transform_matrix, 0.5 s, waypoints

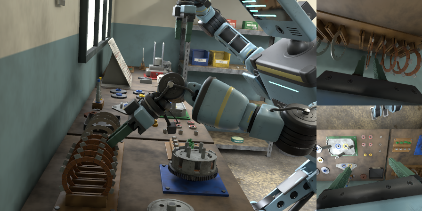R 458 -295 361, 0 0 -100, 0 100 0, 110. L 789 174 114, 69 -16 -71, 23 97 1, 24. Base. Camera 945 1064 434, -28 -93 -24, -96 27 8
right matrix: -1.000 0.000 0.000 0.458 0.000 1.000 0.000 -0.295 0.000 0.000 -1.000 0.361; gripper: 0.110
left matrix: -0.690 0.226 0.687 0.789 0.164 0.974 -0.155 0.174 -0.705 0.006 -0.710 0.114; gripper: 0.024
base: 0.000 0.000 0.000

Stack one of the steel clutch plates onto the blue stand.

right matrix: -1.000 0.000 0.000 0.458 0.000 1.000 0.000 -0.296 0.000 0.000 -1.000 0.361
left matrix: -0.804 0.230 0.548 0.709 0.192 0.973 -0.126 0.192 -0.562 0.004 -0.827 0.151
